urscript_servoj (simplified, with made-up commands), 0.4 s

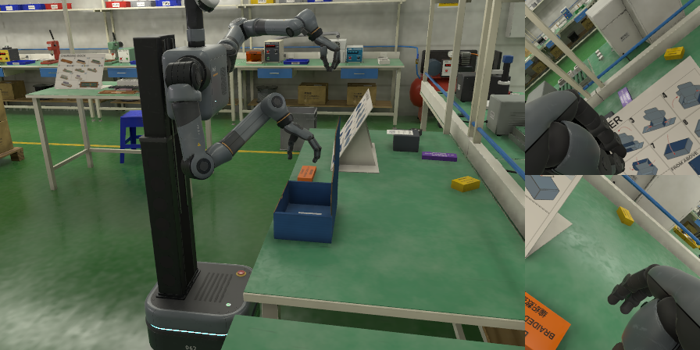R joints 4 13 -44 126 -17 -95 46, 447 -58 894, 0 -1 -100, 100 -5 0, 78, tips 17 0 124, 28 94 125, 6 94 125, -17 94 121. L joints 71 111 -55 131 88 -62 46, 521 318 1164, 1 0 -100, -100 1 -1, 0, tips 16 -42 123, 24 -53 125, 6 -53 125, -13 -51 121. Torso joints 661. Base. Camera 598 -1626 1413, -18 92 -35, 98 18 -2
right: servoj([0.0698, 0.2246, -0.7738, 2.2041, -0.2893, -1.6649, 0.8028])
right: rq_move(48)
right: set_thumb([0.017, 0.000, 0.124])
right: set_index([0.028, 0.094, 0.125])
right: set_middle([0.006, 0.094, 0.125])
right: set_ring([-0.017, 0.094, 0.121])
left: servoj([1.2429, 1.9341, -0.9654, 2.2874, 1.5432, -1.0874, 0.8083])
left: rq_move(255)
left: set_thumb([0.016, -0.042, 0.123])
left: set_index([0.024, -0.053, 0.125])
left: set_middle([0.006, -0.053, 0.125])
left: set_ring([-0.013, -0.051, 0.121])
set_torso([0.661])
set_base([0.000, 0.000, 0.0000])

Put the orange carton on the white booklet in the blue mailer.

right: servoj([0.2565, 0.1463, -1.0063, 2.0443, -0.3059, -1.7600, 1.0524])
right: set_thumb([0.017, -0.001, 0.124])
right: set_middle([0.006, 0.095, 0.125])
right: set_ring([-0.016, 0.094, 0.121])
left: servoj([1.2433, 1.9383, -0.9651, 2.2890, 1.5466, -1.0851, 0.8069])
left: rq_move(254)
left: set_thumb([0.016, -0.045, 0.122])
left: set_index([0.024, -0.050, 0.124])
left: set_middle([0.006, -0.052, 0.124])
left: set_ring([-0.013, -0.052, 0.121])
set_base([0.000, 0.000, 0.0001])
